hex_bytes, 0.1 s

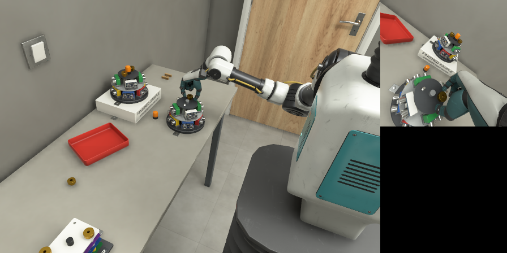R 47 620 974, 1 100 0, -87 1 49, 21, tips 15 22 125, 15 72 125, 6 43 74, -9 40 63, -22 40 58. Base. Camera 737, 5 63 78, 100 -7 0

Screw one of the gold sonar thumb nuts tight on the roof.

80080080080B8015FCC948008008008007F48008008008007F3801807800800800800800800
